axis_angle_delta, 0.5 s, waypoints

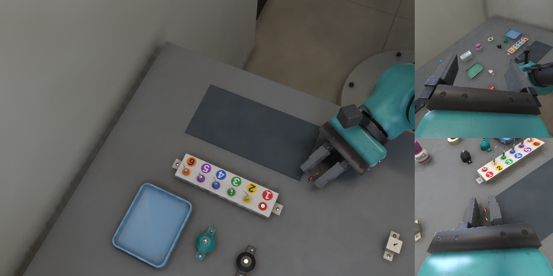R 739 97 23, 91 3 -41, 4 -100 0, 22. L 559 246 293, 97 -7 -24, -17 -89 -42, 94. Camera 968 188 656, -17 -35 -92, -83 55 -6

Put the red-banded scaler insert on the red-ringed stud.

right position: 0.0 0.0 -0.1; rotation: -0.41 -0.91 -0.04 0.2; gripper: 0.0
left position: 0.0 0.0 0.0
